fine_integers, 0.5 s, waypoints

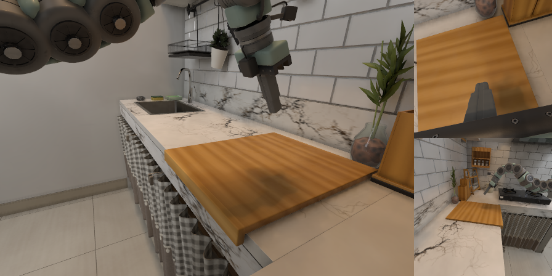R 828 26 1032, 50 8 -86, 11 -99 -2, 0. Base. Camera 503 -365 1109, 35 88 -32, 93 -36 4
82842,2564,103173,-29785,-1626,-8077,0,0,0,0

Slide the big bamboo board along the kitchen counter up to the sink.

88698,-14478,97475,-28786,-2099,-11038,35,1,2,-3
